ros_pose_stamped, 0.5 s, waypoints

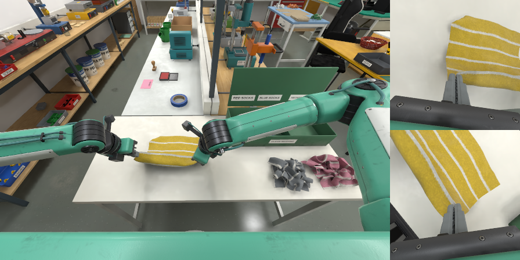R 452 -13 119, 29 22 -93, 88 -43 18, 2. L 451 239 121, 30 -23 -93, -6 -97 22, 2. Base. Head 0 49. Camera 133 2 631, 66 0 -75, 0 -100 0
right_pose: {position: {x: 0.4519, y: -0.0135, z: 0.1190}, orientation: {x: -0.825, y: -0.533, z: -0.186, w: 0.013}}
right_gripper: {position: 0.0017}
left_pose: {position: {x: 0.4515, y: 0.2394, z: 0.1215}, orientation: {x: 0.981, y: -0.011, z: 0.156, w: 0.114}}
left_gripper: {position: 0.0016}
base: {forward: 0.0000, left: 0.0000, turn_left: 0.000}
head: {pan: -0.001, tilt: 0.849}

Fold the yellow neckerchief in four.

right_pose: {position: {x: 0.4976, y: -0.0145, z: 0.1824}, orientation: {x: -0.853, y: -0.489, z: -0.177, w: 0.053}}
right_gripper: {position: 0.0044}
left_pose: {position: {x: 0.4961, y: 0.2402, z: 0.1848}, orientation: {x: 0.982, y: -0.022, z: 0.136, w: 0.132}}
left_gripper: {position: 0.0000}
base: {forward: 0.0000, left: -0.0001, turn_left: 0.000}
